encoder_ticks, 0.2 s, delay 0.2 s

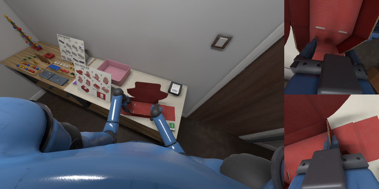R joints -31 -4 96 -26 -64 45, 498 -65 33, 61 -9 -79, -14 -99 1, 7. L joints 5 3 97 14 -101 -92, 455 195 43, 0 -24 -97, -100 -1 0, 94. Torso joints 676. Base. Camera 96 11 849, 53 8 -84, 16 -99 0
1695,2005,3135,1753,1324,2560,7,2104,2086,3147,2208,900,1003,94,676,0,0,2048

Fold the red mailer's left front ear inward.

1697,2007,3114,1750,1347,2565,0,2021,2107,3124,2190,925,1085,94,675,0,0,2048
